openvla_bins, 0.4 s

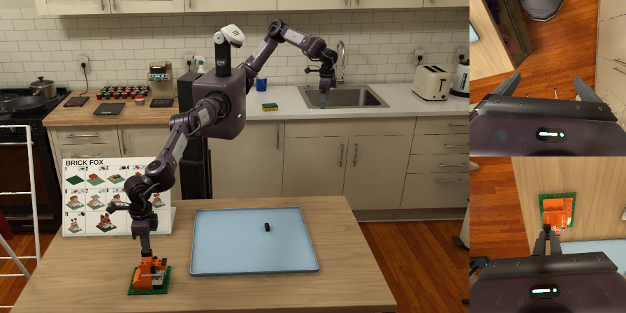R -275 281 1298, 2 89 45, -6 -45 89, 8. L 412 -250 1927, 1 89 45, 30 -43 85, 110. Base. Camera 993, -2 -90 -44

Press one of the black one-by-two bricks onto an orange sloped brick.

124 140 132 127 133 131 1 128 128 128 128 128 128 255 128 128 128
